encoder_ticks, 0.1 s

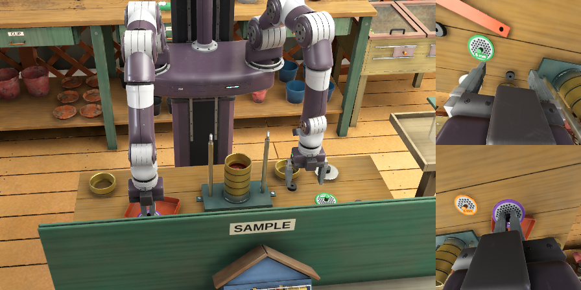R joints 3 46 34 71 0 28 -4, 502 -215 107, 0 1 -100, 0 -100 -1, 11. L joints 16 40 36 98 -1 5 -15, 380 274 87, 0 1 -100, 0 -100 -1, 94. Torso joints 829. Base. Camera 1541 -154 1168, -78 10 -62, 11 99 2
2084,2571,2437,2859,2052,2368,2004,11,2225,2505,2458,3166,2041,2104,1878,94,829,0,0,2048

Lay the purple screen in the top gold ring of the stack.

2088,2582,2432,2849,2054,2375,1999,6,2219,2508,2456,3161,2030,2109,1896,94,829,-34,35,2047
